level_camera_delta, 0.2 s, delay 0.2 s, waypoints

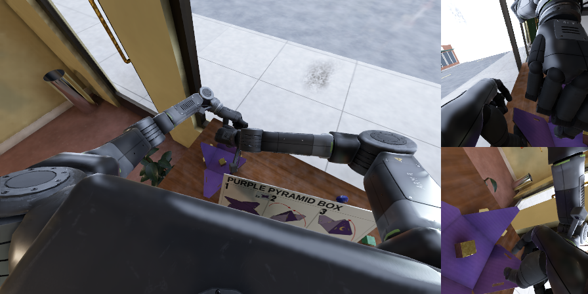R 25 571 332, 16 93 34, -90 0 44, 16, tips 15 25 125, 15 69 126, 6 43 74, -9 40 66, -21 39 59. L 77 580 384, 30 82 -48, -91 40 12, 29, tips 16 -17 107, 16 -77 108, 6 -44 74, -10 -40 66, -21 -39 60. Base. Head 15 61. Camera 664, 0 88 48, 100 0 0

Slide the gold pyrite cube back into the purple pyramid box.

R494502482493487501499t500500500i500499500m500500500r500500500l500500499 L500499501500500500501t499501500i500500500m500501500r500500500l500500500 B500500500 E498499
